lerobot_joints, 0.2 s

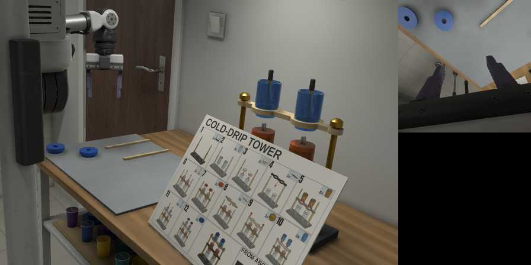R joints -78 97 85 83 75 101 124, 683 311 227, -11 -13 -99, 75 -66 1, 75. Torso joints 681. Base. Camera -218 -710 548, 77 56 -30, 60 -79 8
{"j1.pos": -78.2, "j2.pos": 97.2, "j3.pos": 85.4, "j4.pos": 83.4, "j5.pos": 74.9, "j6.pos": 100.6, "j7.pos": 124.3, "grip.pos": 68, "t1.pos": 680.8, "forward.pos": 0.0, "left.pos": 0.0, "turn_left.pos": 0.0}

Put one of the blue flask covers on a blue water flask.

{"j1.pos": -78.9, "j2.pos": 93.8, "j3.pos": 88.4, "j4.pos": 77.3, "j5.pos": 76.6, "j6.pos": 98.9, "j7.pos": 124.1, "grip.pos": 68, "t1.pos": 680.8, "forward.pos": 0.0, "left.pos": 0.1, "turn_left.pos": 0.0}
